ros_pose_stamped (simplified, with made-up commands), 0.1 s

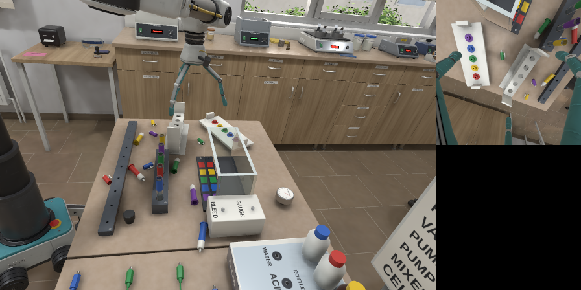R 593 -276 146, 0 0 -100, -82 57 0, 175, tips 0 -115 187, 100 58 187, -101 58 187. Base. Camera 151 -961 526, 54 63 -55, 80 -59 10
pose: {position: {x: 0.5927, y: -0.2763, z: 0.1458}, orientation: {x: 0.462, y: -0.887, z: 0.000, w: 0.001}}
gripper: {position: 0.1749}
thumb: {thumb_x: 0.0000, thumb_y: -0.1153, thumb_z: 0.1873}
index: {index_x: 0.1005, index_y: 0.0579, index_z: 0.1868}
middle: {middle_x: -0.1005, middle_y: 0.0584, middle_z: 0.1870}
base: {forward: 0.0000, left: 0.0000, turn_left: 0.000}

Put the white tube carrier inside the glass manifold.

pose: {position: {x: 0.5922, y: -0.2762, z: 0.1384}, orientation: {x: 0.463, y: -0.886, z: 0.001, w: 0.001}}
thumb: {thumb_x: 0.0000, thumb_y: -0.1053, thumb_z: 0.1953}
index: {index_x: 0.0905, index_y: 0.0529, index_z: 0.1948}
middle: {middle_x: -0.0925, middle_y: 0.0534, middle_z: 0.1939}
